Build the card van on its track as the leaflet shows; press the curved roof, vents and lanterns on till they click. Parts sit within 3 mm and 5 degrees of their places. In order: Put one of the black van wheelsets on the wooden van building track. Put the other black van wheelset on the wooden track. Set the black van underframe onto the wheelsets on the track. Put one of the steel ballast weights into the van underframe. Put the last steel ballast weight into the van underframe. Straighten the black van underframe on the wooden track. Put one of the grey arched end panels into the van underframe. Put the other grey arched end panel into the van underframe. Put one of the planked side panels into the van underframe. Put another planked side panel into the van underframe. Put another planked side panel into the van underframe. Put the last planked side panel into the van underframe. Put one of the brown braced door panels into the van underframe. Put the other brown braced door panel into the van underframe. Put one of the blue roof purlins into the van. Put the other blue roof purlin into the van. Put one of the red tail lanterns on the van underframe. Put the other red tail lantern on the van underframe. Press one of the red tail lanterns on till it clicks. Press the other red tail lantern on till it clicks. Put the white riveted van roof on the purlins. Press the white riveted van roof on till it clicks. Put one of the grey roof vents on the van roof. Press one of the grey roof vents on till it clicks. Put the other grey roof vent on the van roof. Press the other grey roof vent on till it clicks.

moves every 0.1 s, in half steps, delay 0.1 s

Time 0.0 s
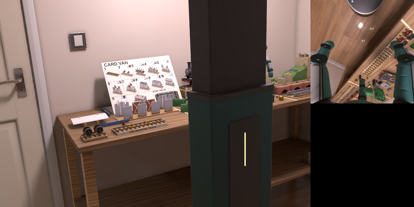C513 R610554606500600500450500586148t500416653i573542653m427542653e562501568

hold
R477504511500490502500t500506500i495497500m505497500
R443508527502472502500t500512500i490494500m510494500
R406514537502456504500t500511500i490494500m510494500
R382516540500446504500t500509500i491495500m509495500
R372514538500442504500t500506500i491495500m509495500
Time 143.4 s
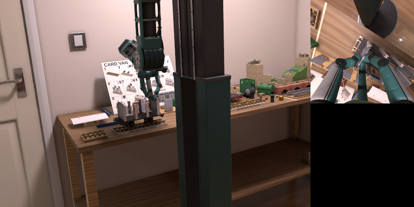C513 R493574601511599500411510456003t500490654i508505653m491505653e496523532

hold
hold
hold
Rt500505497i497498498m502499498
Rt500499498i502501499m498501499
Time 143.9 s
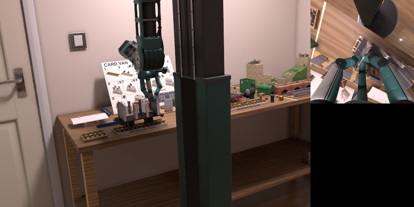C513 R493574601511599500411510456003t500489654i508505653m492505653e496523532

Rt500495499i506503500m494503500
Rt500494499i506504500m494504500
Rt500495499i506504500m494503500
Rt500498500i503502500m497501500
hold
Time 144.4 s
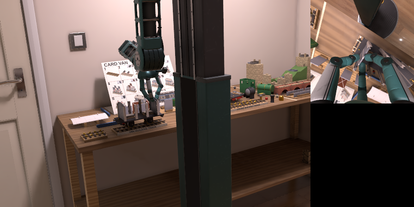C513 R493574601511599500411510456018t500483653i515509652m485509652e496523532

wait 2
R500498500
R500492500
R500486500
R500478502
R500472500
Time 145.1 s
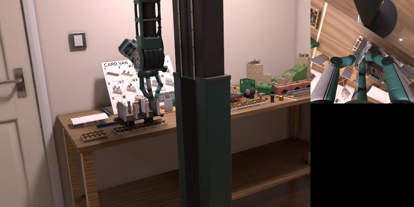C513 R493571601511599500411510456018t500483653i515509652m485509652e496523532

R500478500
hold
hold
hold
R474482507498480502500t500497500i503501500m497502500
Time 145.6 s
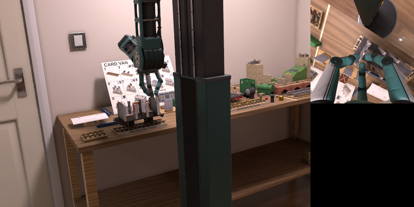C513 R493569601511599500411510456018t500483653i515509652m485509652e496523533

R444462515496458506500
R420450522494442508500
R409454526494434508500
R401474528496430508500t500499500
R399498528496432508500
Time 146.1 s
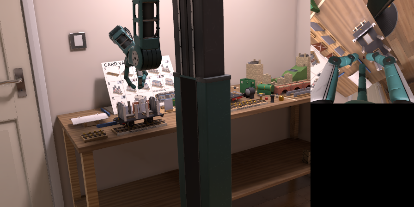C513 R473559607505600500443503418024t500480653i518510652m482510652e492522538

R408516524498440508500
R422522522498450508500
R454516513500470506500
R484506504
hold
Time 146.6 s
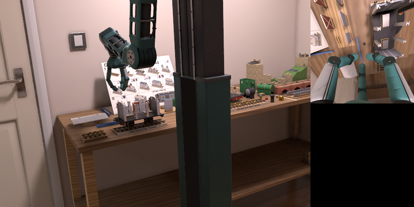C513 R457562611501600500476500403025t500480653i518510652m482510652e489522542

R502500498500500502500
hold
hold
B500500499
B500500490
B500500473
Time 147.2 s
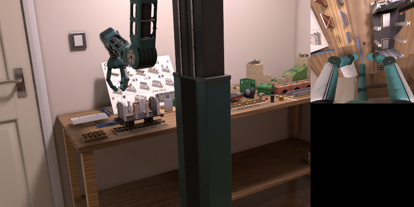C513 R457562611500600500476500403025t500480653i518510652m482510652e489522542

B500500454
R502500502 B500500442
B500500438
B500500442
B500500454
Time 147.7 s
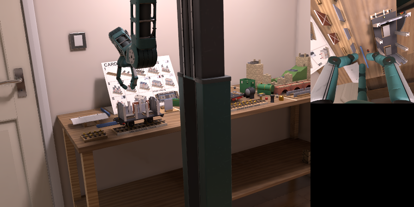C513 R471562620500600500459500409025t500480653i518510652m482510652e490522547

B500500472
hold
R498500499
hold
hold
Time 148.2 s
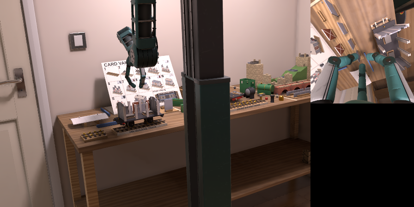C513 R477562623500600500453500412025t500480653i518510652m482510652e490522548

hold
hold
R461542515498506499500
R423582530497514497500
R415600532497514497500
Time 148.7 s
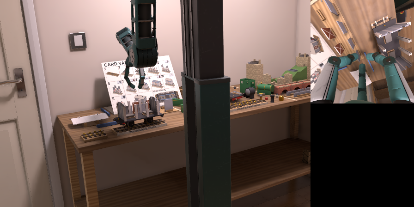C513 R472568625501600499450499413025t500480653i518510652m482510652e487520553

R433590527498512499500
R464556514
R488520503
hold
R503498497
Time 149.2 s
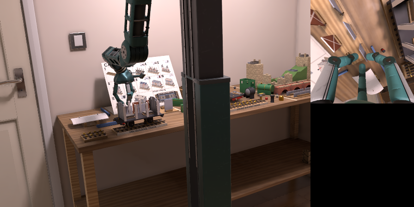C513 R460583630502600497444499417025t500480653i518510652m482510652e481518559

hold
hold
R499500502
R499500502
hold
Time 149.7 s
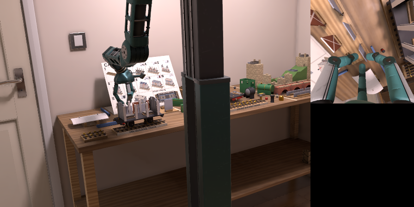C513 R460583630502600497444499417025t500480653i518510652m482510652e481518559

hold
R502514499t500503500i498499500m502499500
R501528498501500502500t500506500i496498500m504498500
R501530498
R500522500t500506500i496498500m504498500
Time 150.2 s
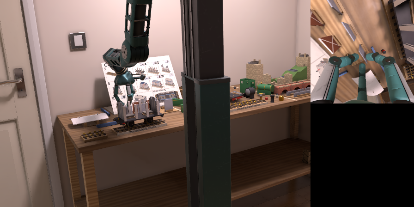C513 R460587629501600497444498417019t500483653i516509652m484509652e482518559

R500512500t500506500i496498500m504498500
Rt500506500i496498500m504498500
Rt500506500i496497500m504498500
Rt500506500i496497500m504497500
Rt500501499i499500500m504497500
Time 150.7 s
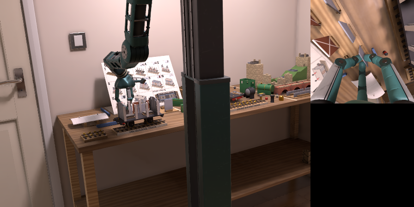C513 R460589629501600497444498417006t500491653i511506653m489506653e481518560

Ri500500499m505497500
Rm505497500
Rt500505498i495497497m502499498
Rt500506498i493496497m504498497
hold
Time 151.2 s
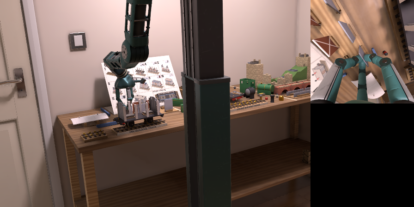C513 R460589629501600497444498417003t500492653i511506653m493504653e481518559

hold
hold
hold
R502498499
hold
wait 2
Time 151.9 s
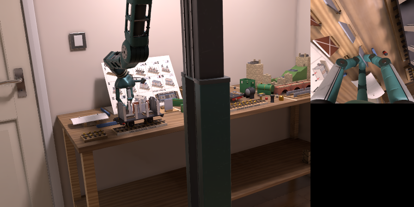C513 R461589629501600497444498417002t500493653i511506653m493504653e482518559

R500480500
R501458498
R515430487499498502500
R534412472497498505500
R549396461497498505500
